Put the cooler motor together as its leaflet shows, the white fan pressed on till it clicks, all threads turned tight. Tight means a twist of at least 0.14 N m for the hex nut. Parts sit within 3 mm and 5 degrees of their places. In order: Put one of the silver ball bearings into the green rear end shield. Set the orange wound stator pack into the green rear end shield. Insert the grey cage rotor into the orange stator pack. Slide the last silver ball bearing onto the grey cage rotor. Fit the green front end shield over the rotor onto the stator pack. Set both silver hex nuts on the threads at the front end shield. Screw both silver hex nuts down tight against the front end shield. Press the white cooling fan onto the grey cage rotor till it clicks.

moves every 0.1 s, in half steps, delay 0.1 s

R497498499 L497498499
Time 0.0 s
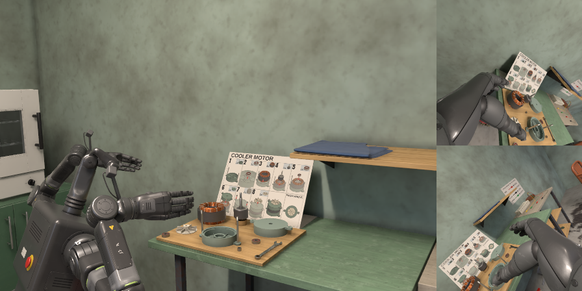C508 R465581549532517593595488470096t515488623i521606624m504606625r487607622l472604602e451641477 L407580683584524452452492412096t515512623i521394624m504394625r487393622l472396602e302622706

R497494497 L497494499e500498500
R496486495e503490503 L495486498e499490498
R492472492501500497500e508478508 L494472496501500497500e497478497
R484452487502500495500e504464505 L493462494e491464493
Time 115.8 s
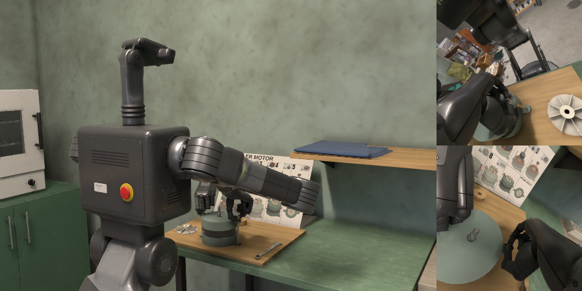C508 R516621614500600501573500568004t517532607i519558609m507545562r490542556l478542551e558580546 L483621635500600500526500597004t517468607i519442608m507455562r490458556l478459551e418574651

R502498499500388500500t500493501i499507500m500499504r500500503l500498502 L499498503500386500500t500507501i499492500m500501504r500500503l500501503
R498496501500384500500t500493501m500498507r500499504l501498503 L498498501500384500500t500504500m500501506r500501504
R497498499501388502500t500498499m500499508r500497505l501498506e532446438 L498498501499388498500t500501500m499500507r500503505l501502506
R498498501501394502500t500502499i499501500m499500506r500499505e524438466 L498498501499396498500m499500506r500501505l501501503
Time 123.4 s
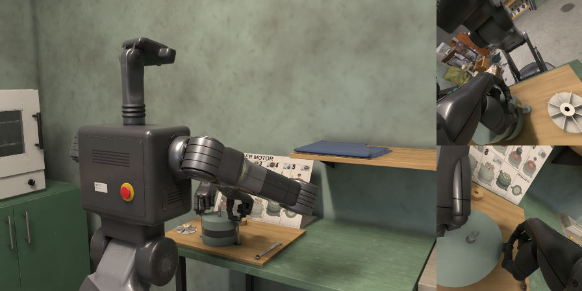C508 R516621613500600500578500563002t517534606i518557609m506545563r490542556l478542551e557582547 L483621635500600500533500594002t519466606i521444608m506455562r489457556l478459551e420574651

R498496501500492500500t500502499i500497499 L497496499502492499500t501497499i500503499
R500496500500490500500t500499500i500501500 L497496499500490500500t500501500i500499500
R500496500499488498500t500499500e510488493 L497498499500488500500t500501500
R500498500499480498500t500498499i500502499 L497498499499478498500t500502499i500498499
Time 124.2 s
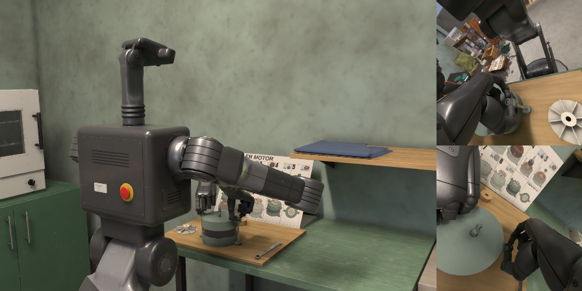C508 R516621614500600500562500578009t517529607i518561609m506545564r490542556l478542551e561579542 L483621635500600500511500599008t519470606i521439608m506455563r490457556l478459551e415574652

R500498500500456500500t500501499m500499507r500499505l501499503e525476461 L498498501500456500500t499499500i498498500m500501507r500501504l501502504
R500498500500432500500m500500506l501499506 L498498501500432500500i498500500m500500506l501502503
R498498501500404500500r500500502 L498498501500406500500r501502503l501501503
R497500499500392500500r500500502l500499504e529448446 L498500501499394498500r501502503
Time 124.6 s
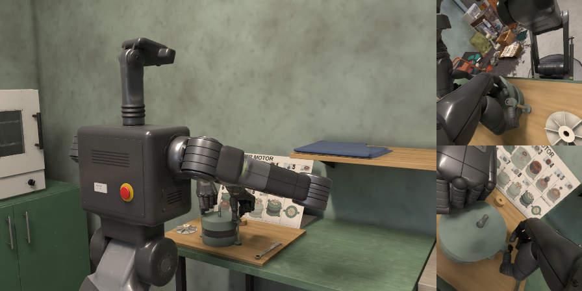C508 R517621614500600500534500594013t517527606i517566608m506543572r490540562l479540556e565574535 L484621636500600500479500598012t518473607i518434608m506457572r490459561l478461556e407576653

R497498499500396500500r500500502l500500502e524436470 L498498501499396498500r500501503l501500502
R498496501500402500500r500500502 L498496501499402498500
R499496503501410502500r500500502 L498496501500408500500m500500501r500499501
R499498503501414502500 L498498501500412500500r500499501l500499501
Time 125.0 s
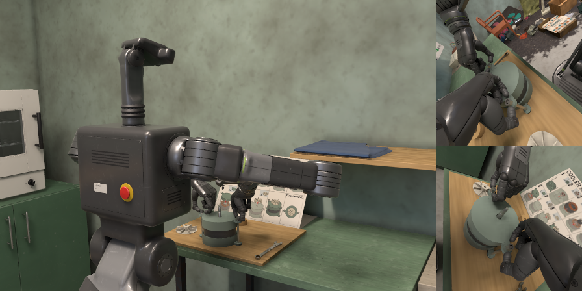C508 R516621614501600499467501594012t517528606i517567608m506544574r490540565l478539559e570564528 L484621636500600500422500563012t518472607i517434608m506457574r490461564l479462559e390578652

R498498501501412502500 L497498499500412500500r500499501
R497498499502408499500 L497498499500408500500r500500501
R495498498500402500500 L496498500500402500500r500500501
R495498498500392500500 L496498500502394499500
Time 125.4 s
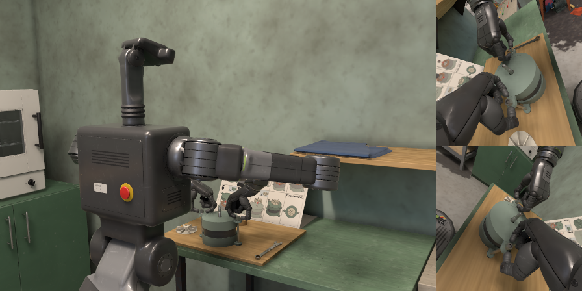C508 R516621615501600500421501561012t517528606i517567608m506544574r490540566l479539560e569562533 L483621636499600500400499509012t518472607i517434608m506457574r490460565l479461560e383579650

R495498498500384500500 L497498499502386499500
R495498498500380500500e458504596 L497498499502380499500
R494498496500396500500 L497498499501394497500
R497496497500436500500 L497496499502434499500
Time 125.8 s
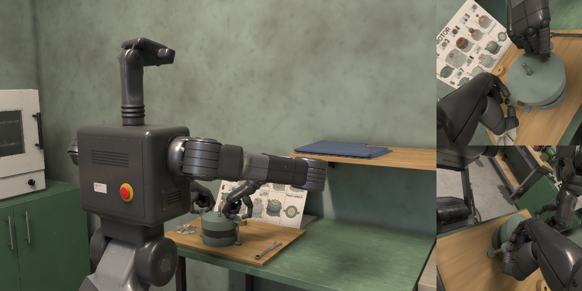C508 R516621615500600500400500493012t517528606i517567608m506544574r490540566l479539560e563565548 L483621636500600500419500441012t518472607i517434608m506457574r490460566l479461560e389587647

hold
L499498498
hold
hold
